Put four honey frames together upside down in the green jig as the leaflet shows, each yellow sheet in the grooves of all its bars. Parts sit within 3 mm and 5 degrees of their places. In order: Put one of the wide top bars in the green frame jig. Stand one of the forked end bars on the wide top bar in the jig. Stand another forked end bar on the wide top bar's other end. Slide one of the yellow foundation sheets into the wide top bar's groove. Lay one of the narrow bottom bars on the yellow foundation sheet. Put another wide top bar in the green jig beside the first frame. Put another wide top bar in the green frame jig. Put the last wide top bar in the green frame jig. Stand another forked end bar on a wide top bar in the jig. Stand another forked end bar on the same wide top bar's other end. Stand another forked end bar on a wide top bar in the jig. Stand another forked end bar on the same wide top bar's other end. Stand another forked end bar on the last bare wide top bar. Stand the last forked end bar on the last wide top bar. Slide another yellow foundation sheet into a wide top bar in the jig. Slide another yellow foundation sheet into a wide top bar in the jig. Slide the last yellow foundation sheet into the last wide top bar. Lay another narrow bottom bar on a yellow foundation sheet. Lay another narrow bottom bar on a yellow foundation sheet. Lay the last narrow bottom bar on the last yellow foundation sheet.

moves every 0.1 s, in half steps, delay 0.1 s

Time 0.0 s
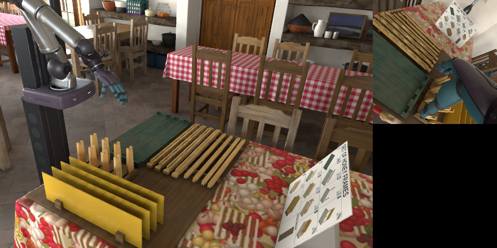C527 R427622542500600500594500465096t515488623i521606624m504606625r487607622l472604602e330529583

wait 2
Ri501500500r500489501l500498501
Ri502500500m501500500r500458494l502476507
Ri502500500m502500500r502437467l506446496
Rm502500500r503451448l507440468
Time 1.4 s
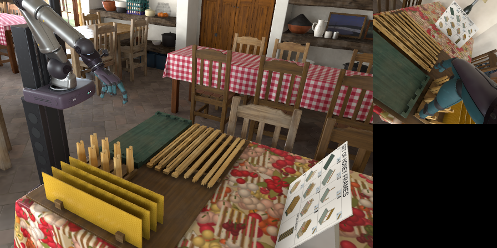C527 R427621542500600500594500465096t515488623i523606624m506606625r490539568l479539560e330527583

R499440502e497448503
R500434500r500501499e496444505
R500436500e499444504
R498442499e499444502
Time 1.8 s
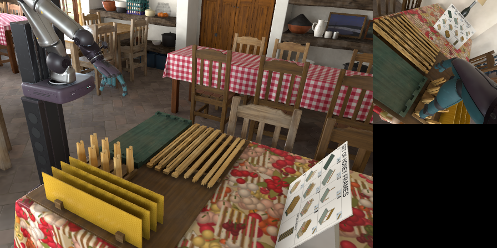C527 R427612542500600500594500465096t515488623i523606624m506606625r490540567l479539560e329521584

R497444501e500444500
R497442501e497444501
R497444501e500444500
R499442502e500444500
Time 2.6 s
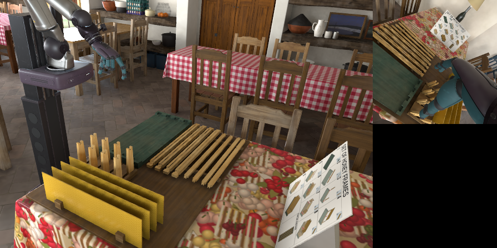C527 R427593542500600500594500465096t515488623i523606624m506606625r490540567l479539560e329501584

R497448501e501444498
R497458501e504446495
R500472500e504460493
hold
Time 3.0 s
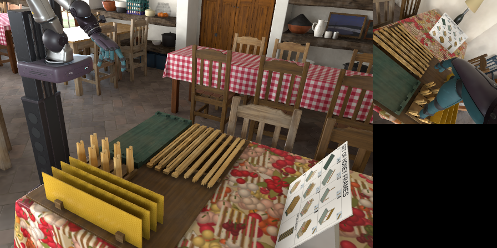C527 R427586542500600500594500465096t515488623i523606624m506606625r490540567l479539560e329494584

hold
hold
hold
B503498499
R497498501 B510492496
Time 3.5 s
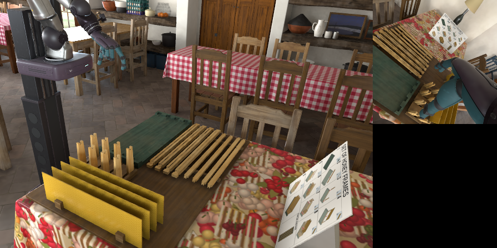C527 R427585542500600500594500465096t515488623i523606624m506606625r490540567l479539560e330491583

B521483492
B531475487
B540468484
B546462481
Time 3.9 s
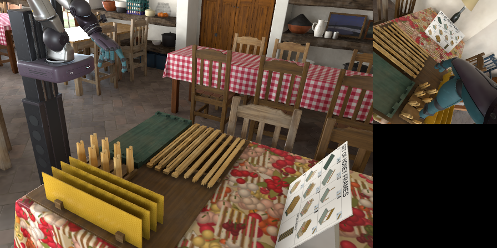C527 R430585530500600500593500462096t515488623i523606624m506606625r490540567l479539560e334491575

B550458479
B551457478
B551458479
B548460480
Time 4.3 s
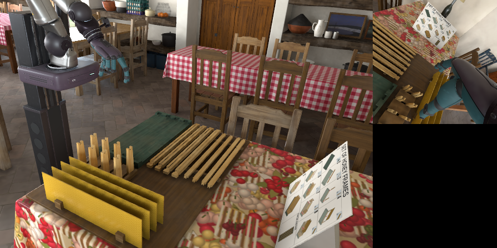C527 R439585501500600500590500457096t515488623i523606624m506606625r490540567l479539560e344491553

B544464482
B537470485
B528477488
B518485492
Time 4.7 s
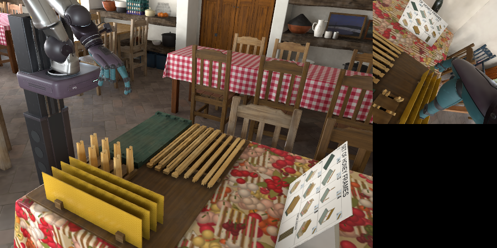C527 R444585476500600500588500453096t515488623i523606624m506606625r490540567l479539560e353491531

hold
hold
hold
hold
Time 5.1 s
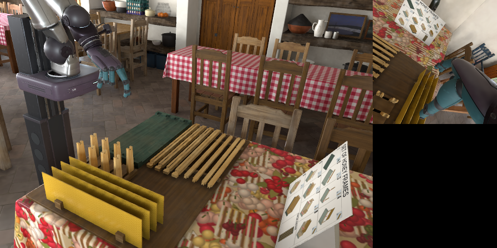C527 R444585472500600500588500452096t515488623i523606624m506606625r490540567l479539560e354491526

hold
hold
hold
hold
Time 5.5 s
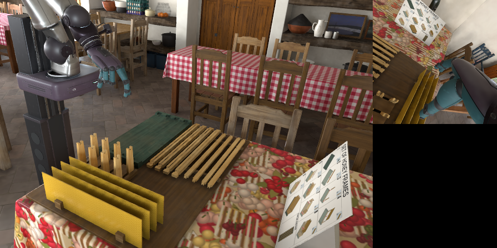C527 R445585472500600500588500452096t515488623i523606624m506606625r490540567l479539560e355491526

hold
R501498503
R507498504501498498500
R518498510502496494500
R531496514503494490500
R542496520502494486500e506504481
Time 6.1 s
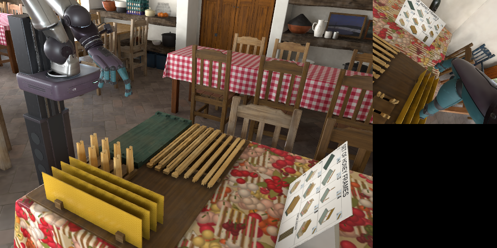C527 R446585472501600500588500453096t515488623i523606624m506606625r490540567l479539560e355491525

R554494528503492484500e511504478
R564494536504490482500e514506475
R574492543507488479500e517510468
R581492547507488477500e519512460
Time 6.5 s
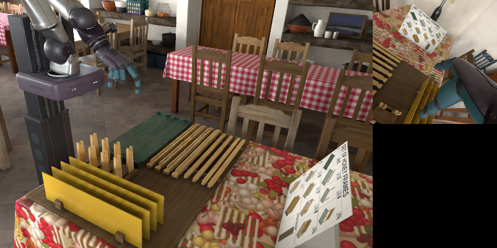C527 R454584476509600502590493456096t515488623i523606624m506606625r490540567l479539560e356492522

R587492556511488474500e525512456
R592492561511488474500e531514451
R595494569511488474500e537516451
R598498574512488475500e546520450
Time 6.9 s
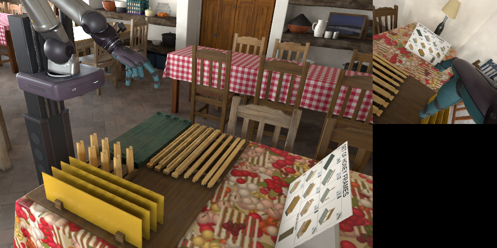C527 R471583486523597509591482463096t515488623i523606624m506606625r490540567l479539560e361495513

R597502582512490475500e555520448
R596506588514492477500e563522449
R594512593514494482500e570524453
R589522596515496486500e579526456
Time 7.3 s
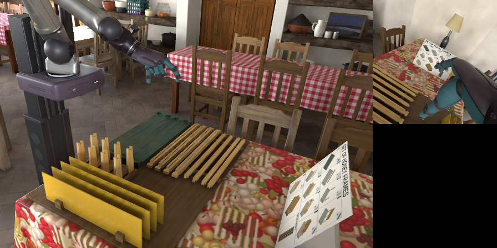C527 R485583498533593517590474466096t515488623i523606624m506606625r490540567l479539560e368497507

R582530602514496488500e588528463
R575540606511498493500e593528471
R567548610509500497500e599530480
R558558613508500502500e604530490
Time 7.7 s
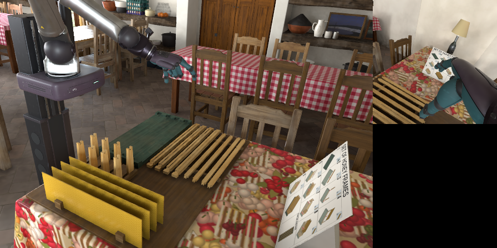C527 R500587514539589525589470466096t515488623i523606624m506606625r490540567l479539560e381501501

R547566614506502506500e608530499
R534574614503502509500e610530510
R524582609499504515500e609532521
R513588601496506518500e605532532
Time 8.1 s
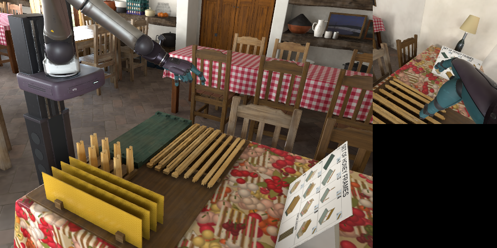C527 R509597532537588528590474465096t515488623i523606624m506606625r490540567l479539560e399506500

R503592587493510521500e602530542
R495594574491512522500e597528550
R486592563488512525500e590528554
R480590555486512525500e582528558
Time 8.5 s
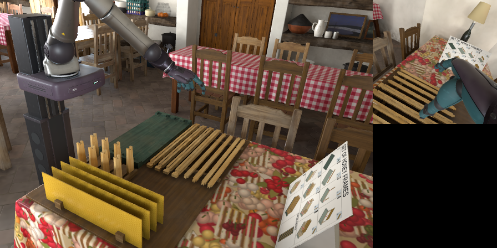C527 R510614548527593524590484460096t515488623i523606624m506606625r490540567l479539560e419512507

R474584548483512526500
R467580542482510524500
R463572536482510524500
R462564532482508522500e550520558
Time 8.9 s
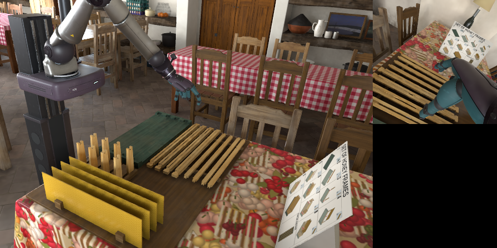C527 R506629556515598514589493456096t515488623i523606624m506606625r490540567l479539560e430517517

R464552526483506520500e543516556
R465544522484504516500e534514551
R469534517487504515500e527512540
R475528513490502511500e521512532
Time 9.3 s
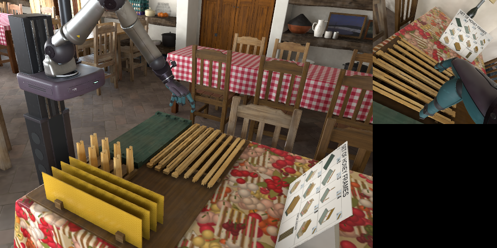C527 R501637560506600506588498453096t515488623i523606624m506606625r490540567l479539560e435519523

R480518508493502508500
R488510505494500504500
hold
R496500501
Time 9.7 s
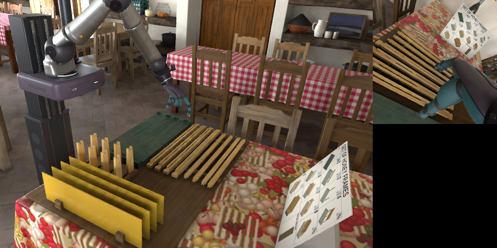C527 R498641561500600500588500452096t515488623i523606624m506606625r490540567l479539560e438520528

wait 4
R496498499
R494496498
hold
hold
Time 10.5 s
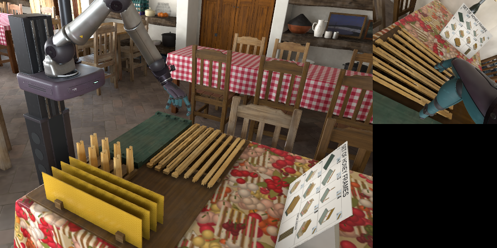C527 R497641561500600500588500452096t515488623i523606624m506606625r490540567l479539560e438520528

hold
R502512492t500502501i500497501m500498500
R508528488t500512501i500485501m500488500
R506560489t500511501m500488500
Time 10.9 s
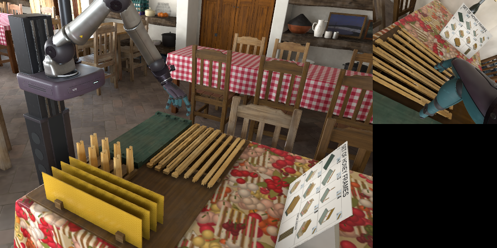C527 R497642561500600500588500452096t515489624i523603625m506605625r490540567l479539560e438520528

R499588497t500513500i501489500m500488500
R490610505t500512500i501490500m500488500
R489618509t500513500i500489500m500488500
R486618510t500514500i500489500m500488500
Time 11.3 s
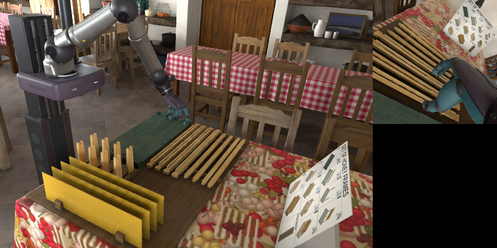C527 R498656560499600500588500452064t515507624i524585626m506587625r490540567l479539560e445529528

R487610506t500512500i500488500m500488500e546598508
R490590505t500510500i500489500m500488500
R493568502t500507500i500494500m500495500
R496540501t500502500i500497500m500495500
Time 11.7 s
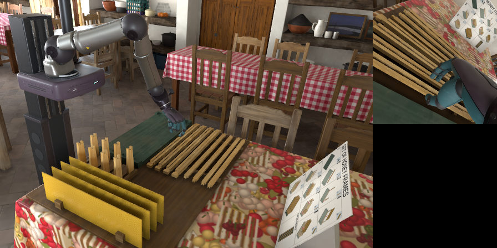C527 R496674562499600500588500452034t515522624i524570626m506572625r490540567l479539560e454547530

Rm500499500
Rt500504499i499496499m500496499r500500499l500500499
Rt500502500i500500499m500499500
Rt500505499i500498499m500497499
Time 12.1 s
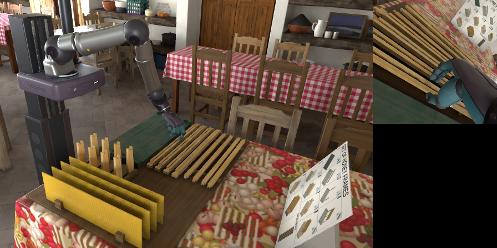C527 R496677562500600500588500452028t515525624i523567625m506569625r490540566l479539559e454549530

Rt500500501i500502500m500501500
R498502499t500499500l500500501
R498510499
R498516499t500499500
R498520499
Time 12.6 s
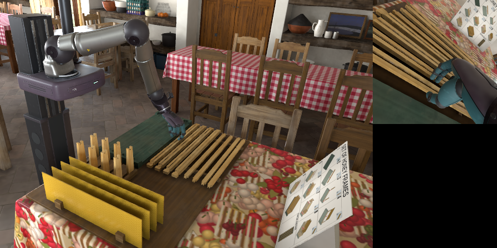C527 R496677562500600500588500452029t515525624i523569625m506569625r490540566l479539560e454550530

R496516501
R488510505
R483504507
R478500510
